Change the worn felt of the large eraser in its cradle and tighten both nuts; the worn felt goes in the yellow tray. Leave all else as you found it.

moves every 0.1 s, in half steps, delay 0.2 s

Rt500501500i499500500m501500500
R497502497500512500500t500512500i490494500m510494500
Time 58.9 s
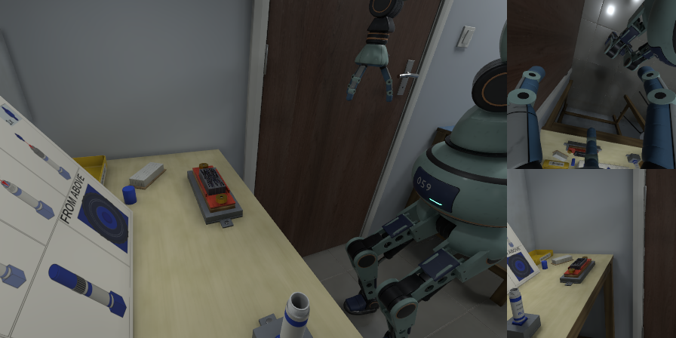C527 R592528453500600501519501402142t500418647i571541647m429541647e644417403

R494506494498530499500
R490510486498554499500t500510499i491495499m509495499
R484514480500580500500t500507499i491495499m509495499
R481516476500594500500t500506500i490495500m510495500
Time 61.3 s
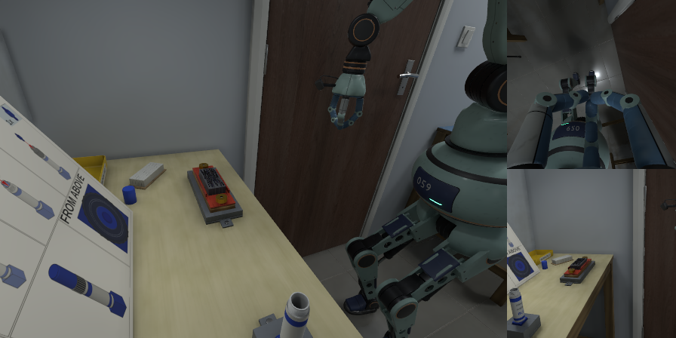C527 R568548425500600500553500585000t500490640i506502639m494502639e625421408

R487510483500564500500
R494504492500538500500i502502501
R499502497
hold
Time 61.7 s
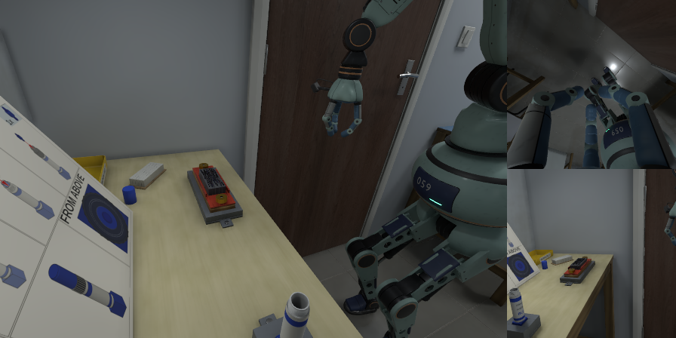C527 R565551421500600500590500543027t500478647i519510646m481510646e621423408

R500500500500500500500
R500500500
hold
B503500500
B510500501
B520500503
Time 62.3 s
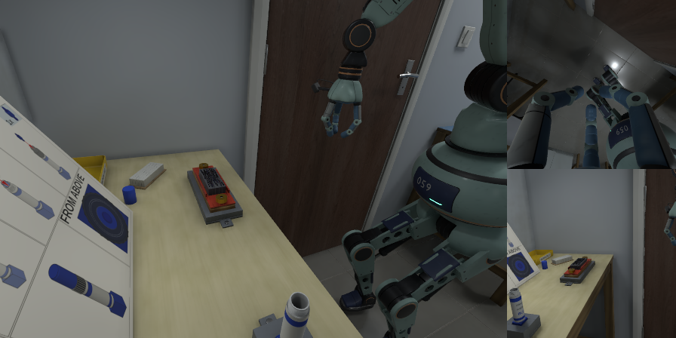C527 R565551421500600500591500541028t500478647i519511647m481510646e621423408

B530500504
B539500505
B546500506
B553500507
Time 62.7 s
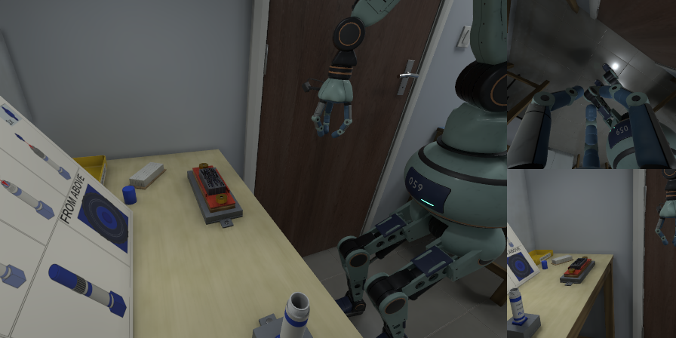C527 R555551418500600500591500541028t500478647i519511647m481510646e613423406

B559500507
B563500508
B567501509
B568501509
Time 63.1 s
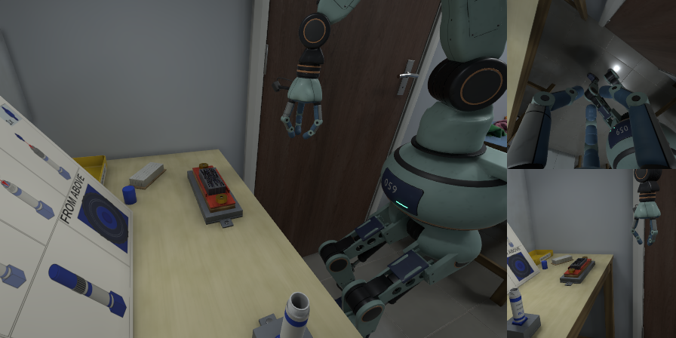C527 R531551411500600500590500543028t500478647i519511647m481510646e591423401

B569500509
B566500508
B563500508
B559500508
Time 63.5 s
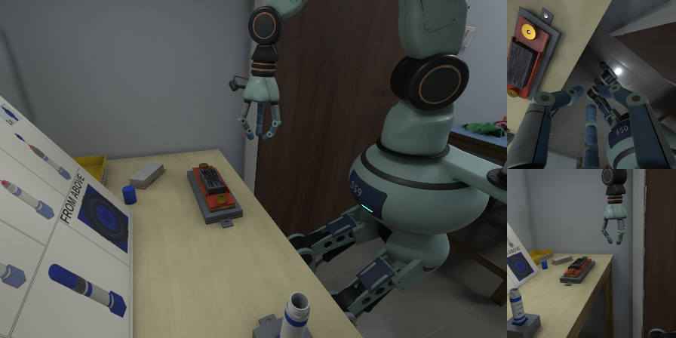C527 R506551403500600500589500546028t500478647i519511647m481510646e562423393

B552500507
B544500505
B536500504
B529500504
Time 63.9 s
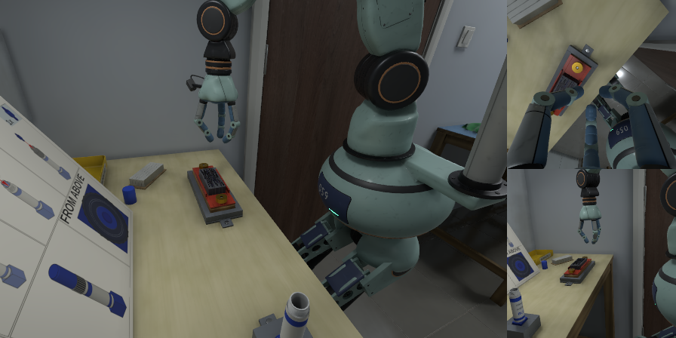C527 R477551394500600500588500548028t500478647i519511647m481510646e537423386

B520500503
B509500501
hold
hold
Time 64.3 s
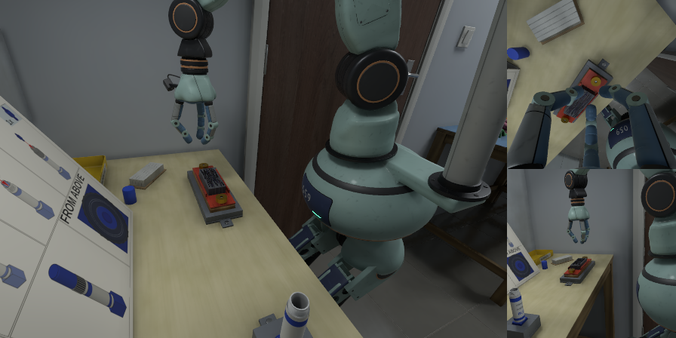C527 R467551390500600500587500549028t500478647i519511647m481510646e524423382

hold
hold
hold
hold
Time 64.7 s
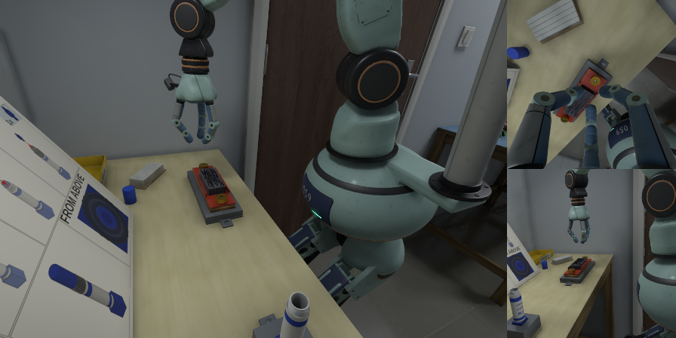C527 R467551390500600500587500549028t500478647i519511647m481510646e524423382

R502512501
R505526502500502500500
R508544506500504500500
R510554507500504500500
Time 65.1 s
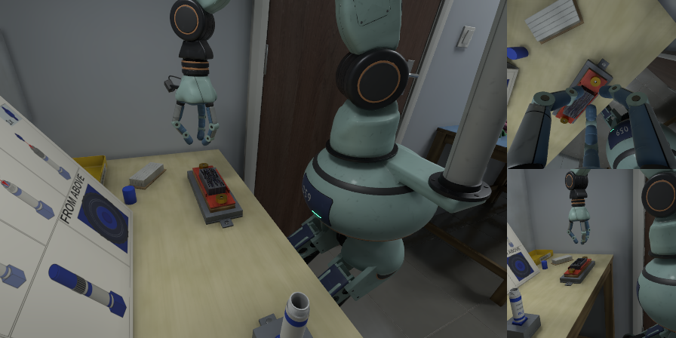C527 R467552390500600500587500549028t500478647i519511647m481510646e523424382

R509548504500504500500
R505532502
R504516502
hold
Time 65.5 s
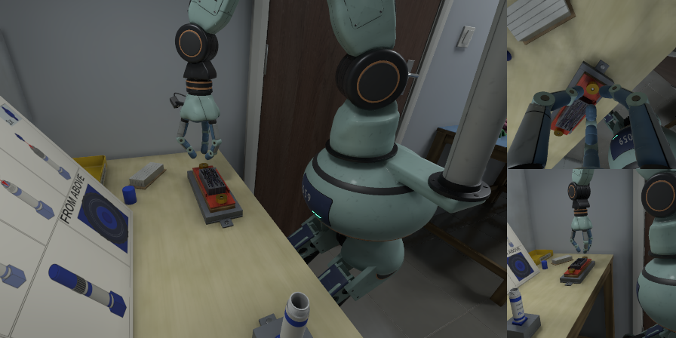C527 R469563391501600500589500546028t500478647i519511647m481510646e516427383

hold
hold
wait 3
R502512501500502500500
R503526499
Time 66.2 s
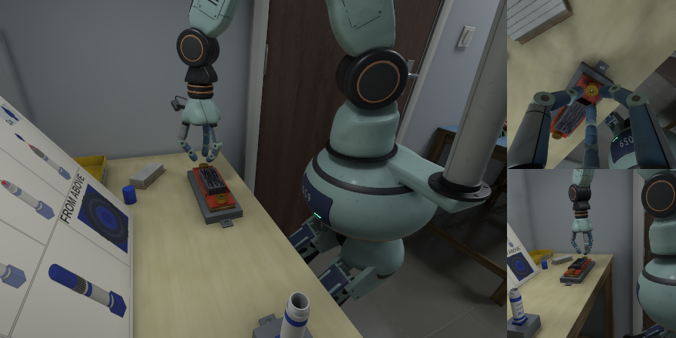C527 R469564391500600500589500546028t500478647i519511647m481510646e515428383

R503530499
R502524501
R500512500
R500504500
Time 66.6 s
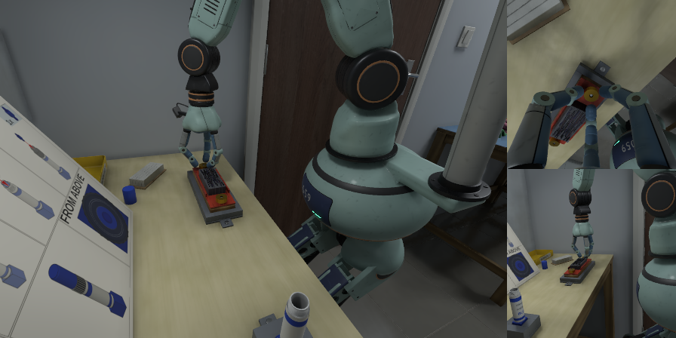C527 R470569391500600500589500545028t500478647i519511647m481510646e511430383

hold
Rm499501501
Rt500505500i496497500m503498501
hold
Rt500505500i495497500m504497500
Rt500503499i498499499m503498499
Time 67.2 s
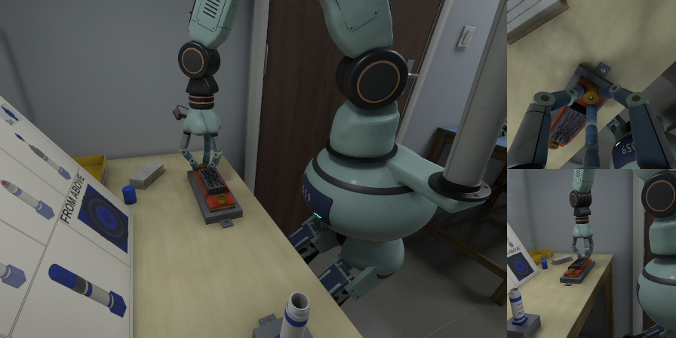C527 R470570391500600500589500545026t500479647i519511647m482511647e510431383

Rt500506497i494497496m507496496
Rt500507496i492496495m508495495
R500500500500498500500i493496496
R500500500500484500500
R500500500500468500500
R500500500500448500500
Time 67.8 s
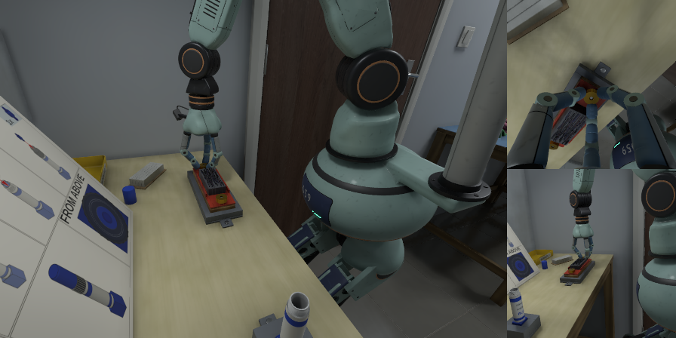C527 R470570391500600500589500546020t500482646i516509646m485510646e510431383

R500500500499432502500
R500498500499414502500
R500498500500396500500t500505498i496493497m509499497
R500500500500390500500
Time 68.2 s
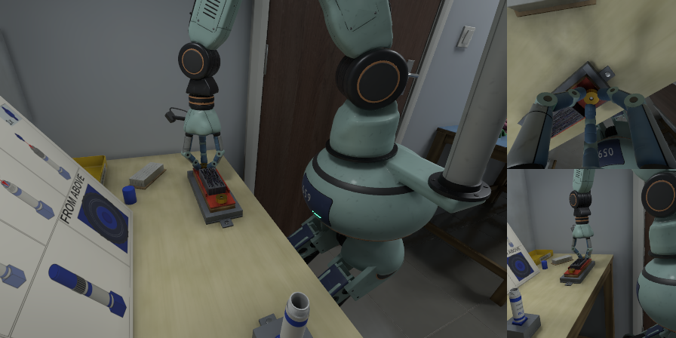C527 R470570391500600500567500574020t500482646i514511646m483507646e510431383

R500500500500392500500t500506498i496492497m510499497
R500498500500392500500t500507497i494492496m510498496
R500498500499392502500t500508497i492492496m511497496
R500500500499388502500t500508496i491492495m510496495
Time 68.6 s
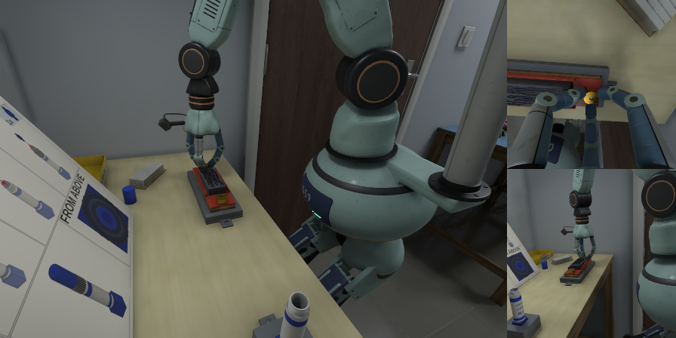C527 R470570391500600500493500600020t500482646i515510646m484508646e510431383

R500500500500388500500
R500500500500390500500i490492495
R500500500500390500500t500508497
R500498500500390500500
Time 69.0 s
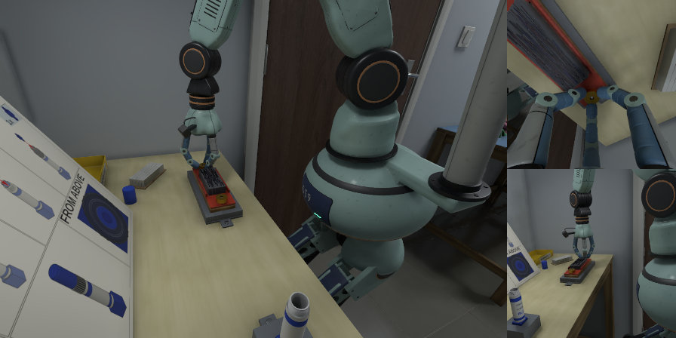C527 R470570391500600500422499562020t500482646i516509646m486509646e510431383

R500500500500390500500
R500500500500388500500
R500500500500390500500
R500500500500390500500
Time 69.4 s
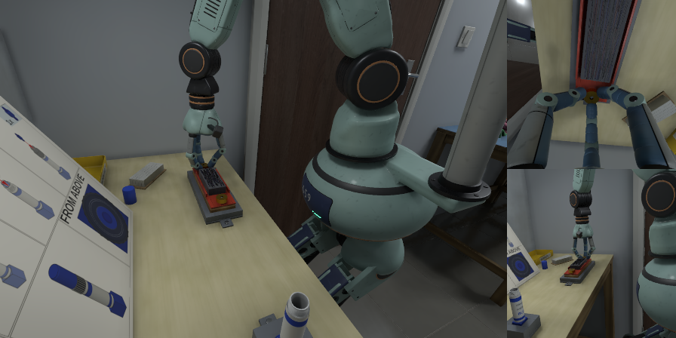C527 R470570391500600500401500485019t500482646i516509646m485509646e510431383

R500500500500390500500
R502502501500388500500i494489495m511498495
R502502501502390501500
R500502500502390501500
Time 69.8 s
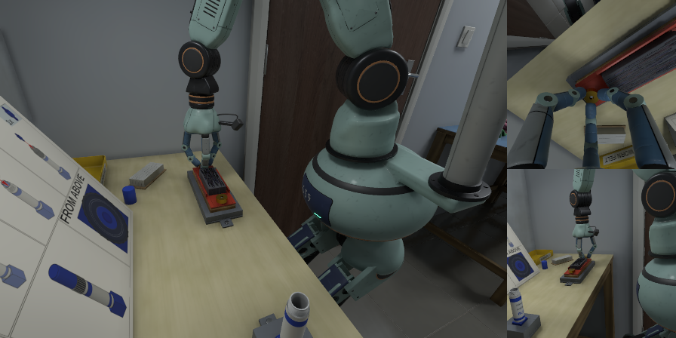C527 R470570391500600499436500423019t500482646i513511646m485508646e510431383

R500502500500390500500
R502500501500390500500
R502500501499392502500
R502500501499390502500i490492495m509495496
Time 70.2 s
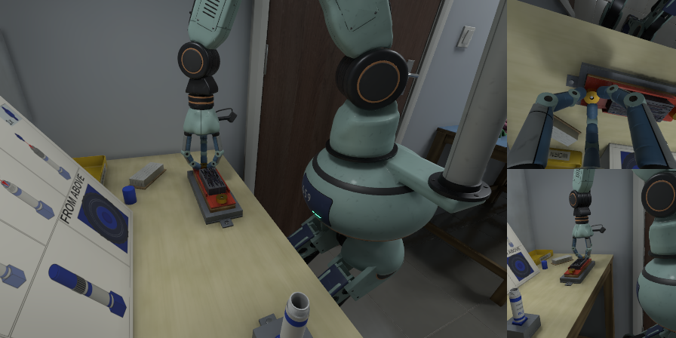C527 R470570391500600500524500403019t500482646i516508646m486510646e510431383

R501500503500398500500
R499500502500436500500
hold
hold
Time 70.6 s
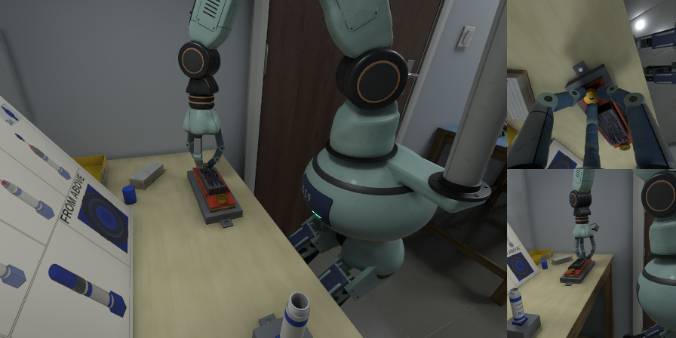C527 R470570391500600500587500450019t500482646i516509646m485509646e510431383

hold
Rt500504499i496495498m506499498
R500500500502506501500t500501500i499500500m500499500
R500498500502522501500t500498500i502501500m498501500
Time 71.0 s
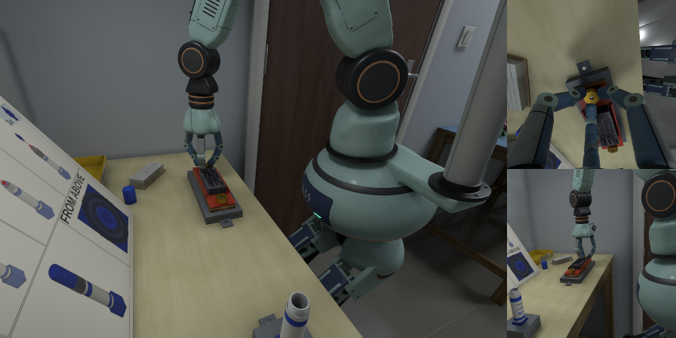C527 R470570391500600500591499459019t500482646i515509646m485508646e510431383

R500494500500542500500t500498500m498501500
R500492500500574500500
R500492500500602500500
R500496500501612498500t500499500m499501500
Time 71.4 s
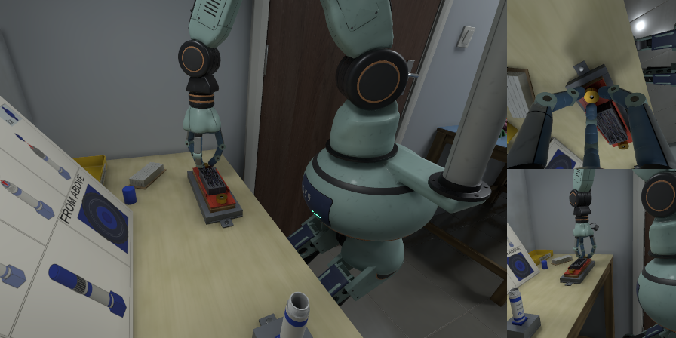C527 R470569391500600500579500438024t500480647i517510647m483509646e511430383

R500498500501614498500i501500500
R500500500500614500500
R500500500500616500500t500499500
R500500500501616498500
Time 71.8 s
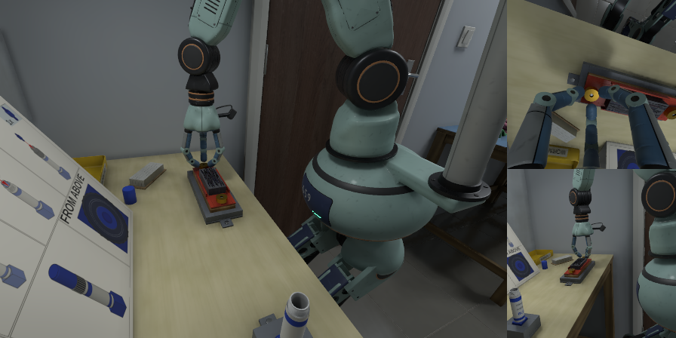C527 R470568391500600500507500400025t500479647i518510646m482510646e512430383

R500500500501616498500
R500500500500616500500
R500500500500614500500
R500500500500614500500
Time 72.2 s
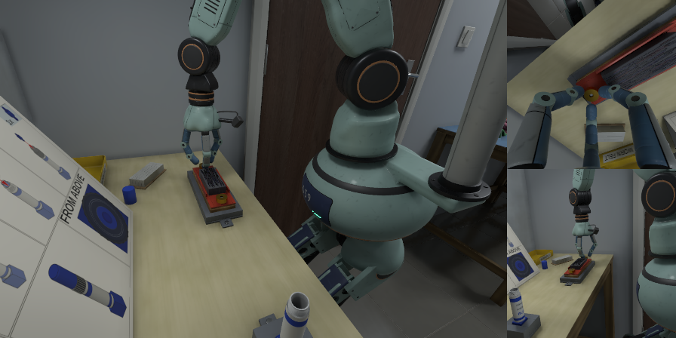C527 R470568391500600500428500431026t500478647i518510646m482510647e512430383

R500500500500616500500
R500500500500616500500
R500500500501616498500
R500500500501614498500
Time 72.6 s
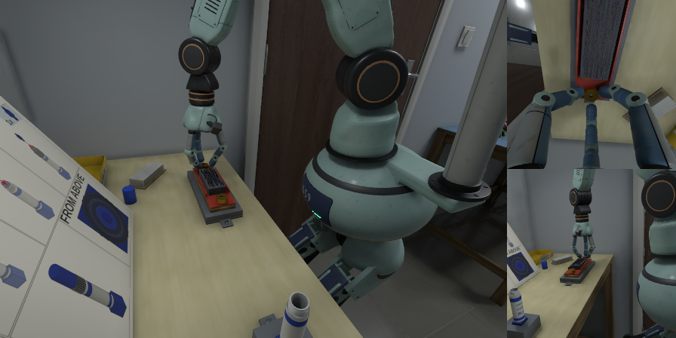C527 R470568391500600500400500499026t500478647i518510646m482510647e512430383

R500500500500612500500
R500500500500614500500
R500500500500616500500
R500500500500614500500
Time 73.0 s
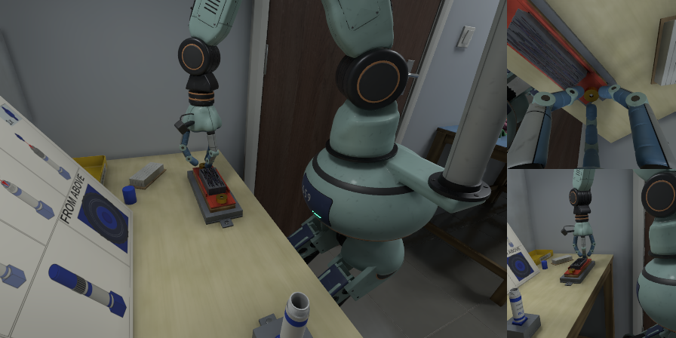C527 R470568391500600500443500582026t500478647i518510646m482510647e512430383

R500500500500614500500
R500500500501614498500
R500502500501614498500
R500508500502616501500
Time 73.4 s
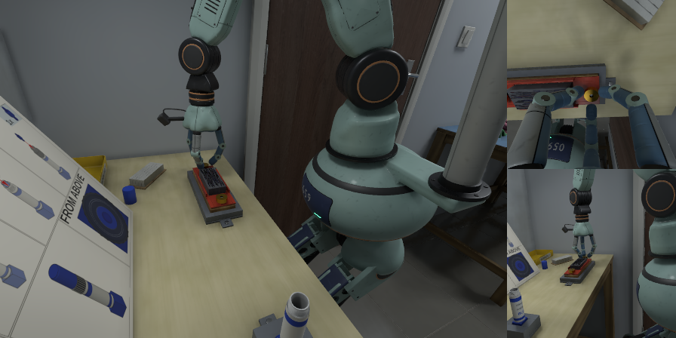C527 R470568391500600500526500597026t500478647i518510646m482510647e512430383

R500512500502606501500
R500510500500564500500
R500504500500524500500
hold
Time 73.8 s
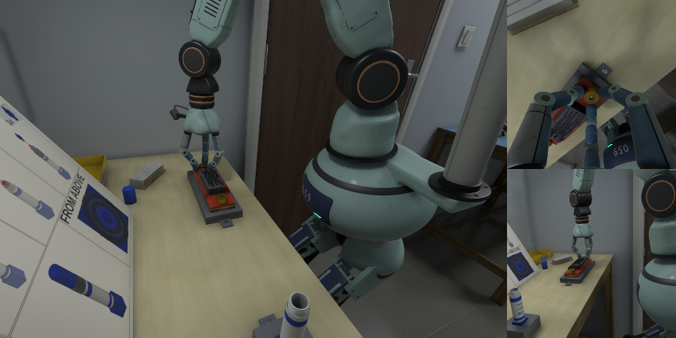C527 R470570391500600500587500549026t500478647i518510646m482510646e511431383

Rm499500500
Rt500506499i496498500m503497500
R500500500500498500500
R500500500500494500500t500505500i496498500m503497500
R500500500500486500500t500502499i497499499m502498499
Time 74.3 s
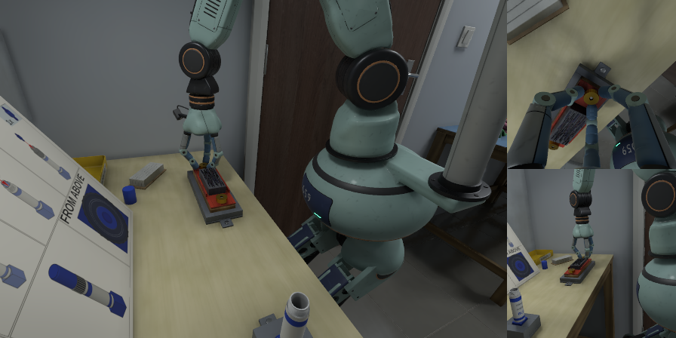C527 R470570391500600500589500545024t500480647i518510647m483510646e510431383

R500500500500472500500t500505497i493496496m507496496
R500500500500436500500t500508496i490493494m511494494
R500500500500402500500
R500500500500386500500t500508496
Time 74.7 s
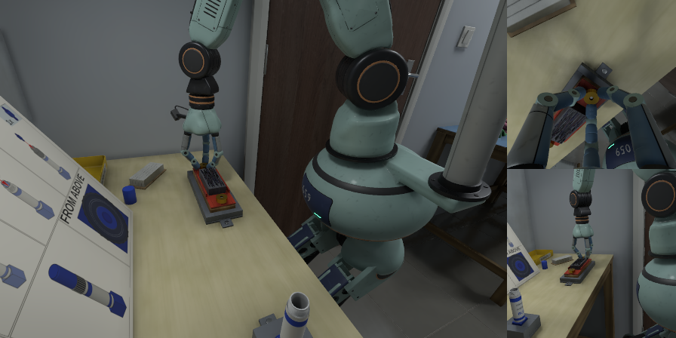C527 R470570391500600500583500555021t500482647i515510647m484509647e510431383

R500500500500382500500
R500500500499384502500m510496495
R500500500497384501500
R500498500500384500500
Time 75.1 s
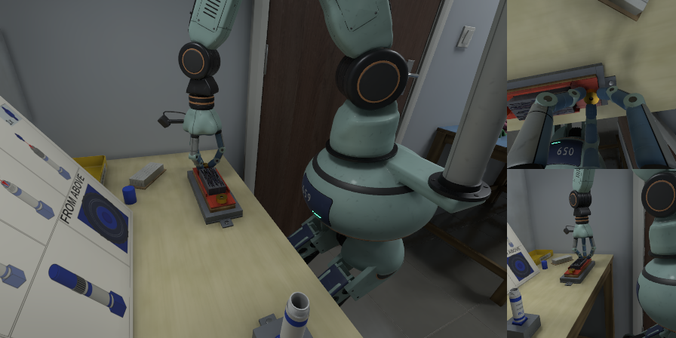C527 R470570391500600501518499598019t500482646i515509646m484508646e510431383

R500498500500384500500
R500500500500382500500
R500500500500384500500
R500500500500382500500
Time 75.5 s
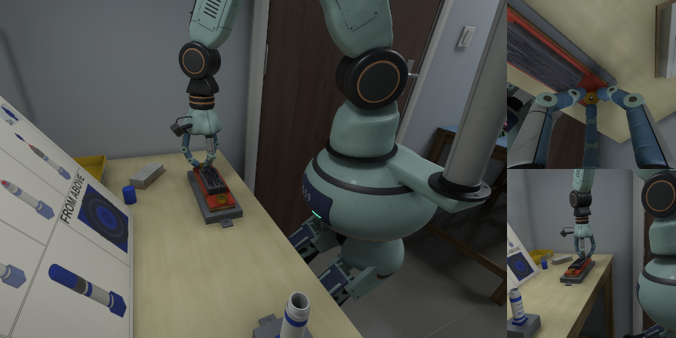C527 R470570391500600500436500577020t500482646i515509646m484509646e510431383

R500500500500382500500
R500500500500384500500
R500500500500384500500
R500500500500384500500i492492495m511496495
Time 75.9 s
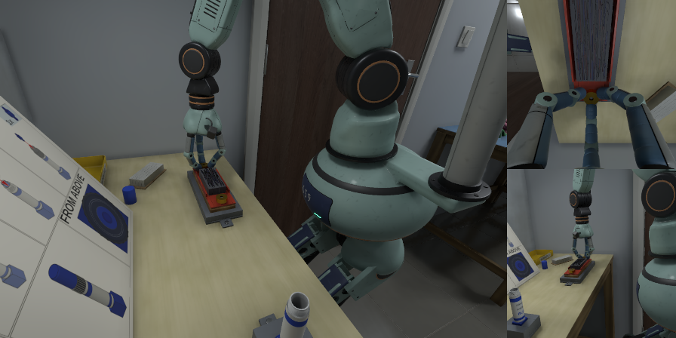C527 R470570391500600500400500499019t500482646i515509646m485509646e510431383

R500500500500382500500
R500500500500384500500
R500502500500384500500i496489496
R500502500500384500500
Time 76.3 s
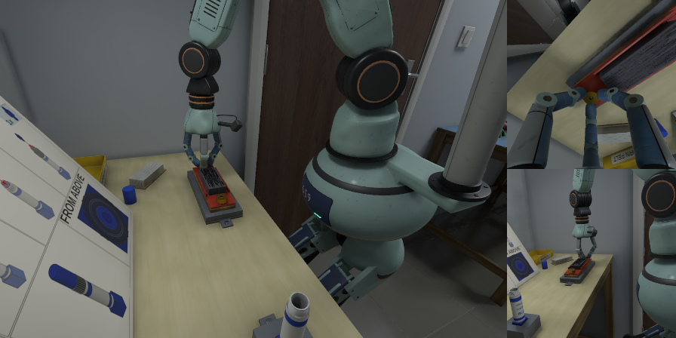C527 R470570391500600500429500430019t500482646i513511646m484508646e510431383

R500500500502382501500t500505498i497493497m508499497
R502500501501384503500t500506498i494493496
R502500501499382502500t500507497i492493495m508497496
R499500502500384500500t500508497i490493495m509496496
